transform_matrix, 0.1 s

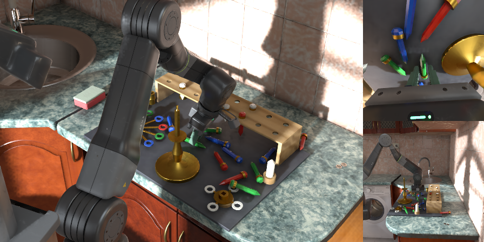R 578 -41 41, 5 31 -95, -99 15 0, 24. Base. Camera -538 -454 996, 74 30 -60, 38 -92 0
matrix: -0.145 -0.988 0.052 0.578 -0.939 0.154 0.306 -0.041 -0.310 -0.004 -0.951 0.041; gripper: 0.024
base: 0.000 0.000 0.000

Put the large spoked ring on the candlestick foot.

matrix: -0.100 -0.994 0.032 0.576 -0.955 0.105 0.276 -0.023 -0.277 -0.003 -0.961 0.066; gripper: 0.042
